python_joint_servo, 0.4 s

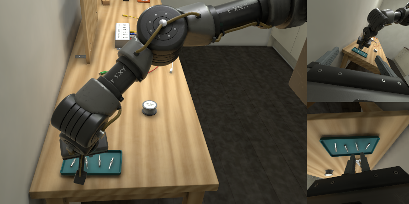R joints 82 -6 -129 45 -79 -1 -135, 625 -211 58, 10 -51 -86, 98 19 0, 16. L joints 39 36 -43 78 -42 32 -136, 602 137 185, 25 -96 -7, -95 -26 15, 110. Torso joints 799. Base. Camera 518 358 666, -10 -79 -60, -99 10 5
right.servo_j([1.436, -0.107, -2.255, 0.777, -1.374, -0.023, -2.356])
right.gripper.move(0.016)
left.servo_j([0.683, 0.632, -0.742, 1.365, -0.732, 0.566, -2.368])
left.gripper.move(0.110)
torso.move(0.799)
base.move(0.000, 0.000, 0.000)

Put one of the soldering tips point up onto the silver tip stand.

right.servo_j([1.403, -0.109, -2.277, 0.728, -1.342, -0.021, -2.381])
